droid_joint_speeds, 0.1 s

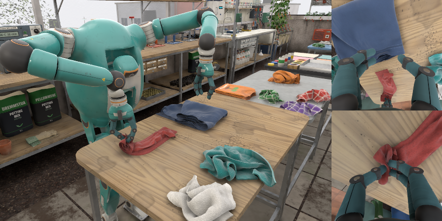R joints 83 66 -91 125 76 -66 28, 362 -181 851, 5 5 -100, 62 78 7, 1, tips 0 -8 142, 12 10 145, -12 10 145. L joints 103 68 -98 109 -79 71 44, 440 221 952, 0 0 -100, 97 -24 0, 49, tips 0 34 146, 12 -33 147, -12 -32 147. Torso joints 482. Base. Camera 1054 -641 1317, -65 65 -39, 71 71 -1

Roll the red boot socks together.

[0.23, -0.41, 0.00, -0.35, 0.40, -0.45, -0.20, 1.00, 0.000, 0.000, 0.000, 0.000, 0.000, 0.000, 0.000, 0.000, 0.000, -0.01, 0.00, 0.00, 0.00, 0.00, 0.00, -0.01, 0.61, 0.000, 0.000, 0.000, 0.000, 0.000, 0.000, 0.000, 0.000, 0.000, 0.000, 0.000, 0.000, 0.00]
